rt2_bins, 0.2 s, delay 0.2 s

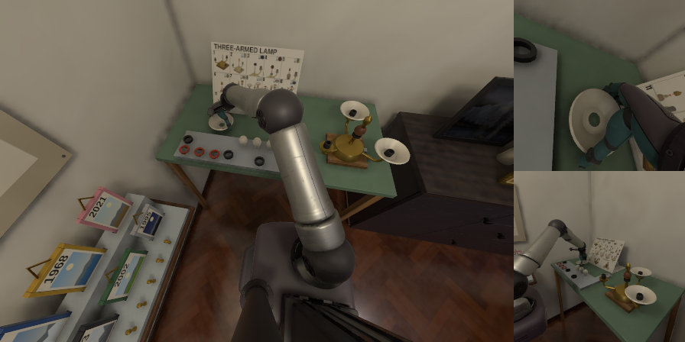R 619 438 799, 0 0 -100, 56 83 -1, 96, tips 15 -26 115, 21 113 120, 4 103 125, -12 103 121, -28 102 104. Base. Camera 9 165 1427, 49 7 -87, 14 -99 0

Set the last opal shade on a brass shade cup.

0 128 128 128 128 128 128 0 127 127 128 128 128 128 129 127 128 128 127 128 128 128 128 128 128 128
